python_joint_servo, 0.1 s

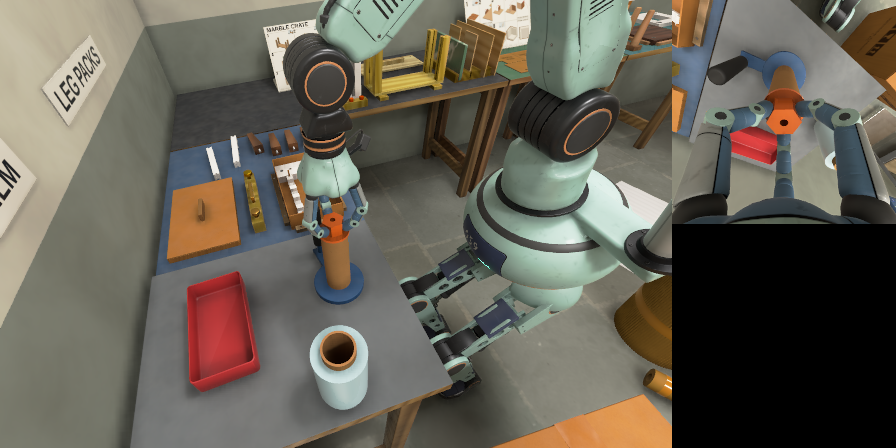R joints 0 4 118 0 47 -94, 379 -1 183, 0 0 -100, -6 100 0, 28, tips 0 -22 146, 19 12 145, -19 11 145. Torso joints 145. Base. Camera 466 388 578, -17 -69 -71, -95 30 -7
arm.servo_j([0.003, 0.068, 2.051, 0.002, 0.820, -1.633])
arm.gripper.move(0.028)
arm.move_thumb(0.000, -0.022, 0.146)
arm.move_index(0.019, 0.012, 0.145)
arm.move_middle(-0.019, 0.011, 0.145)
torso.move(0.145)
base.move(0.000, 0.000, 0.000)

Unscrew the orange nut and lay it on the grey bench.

arm.servo_j([0.001, 0.066, 2.051, -0.004, 0.821, -2.141])
arm.gripper.move(0.014)
arm.move_thumb(0.000, -0.006, 0.138)
arm.move_index(0.001, -0.003, 0.134)
arm.move_middle(0.002, -0.001, 0.133)
